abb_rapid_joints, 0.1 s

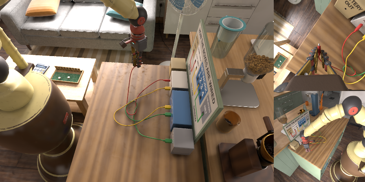R joints -28 26 20 89 0 45 -12, 569 289 89, -1 0 -100, 64 -77 0, 10. Torso joints 232. Base. Camera 635 -382 768, -6 58 -81, 100 9 -1
MoveAbsJ [-28.2,25.7,19.7,89.5,-0.1,45.2,-11.5], vmax, fine, tool0;
g_MoveTo 10.2;
Set_torso [232.4];
Set_base [0.0,0.0,0.0];

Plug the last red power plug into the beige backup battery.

MoveAbsJ [-27.4,30.1,18.3,84.1,0.1,47.1,2.9], vmax, fine, tool0;
g_MoveTo 0.4;
Set_base [-0.1,0.0,0.0];
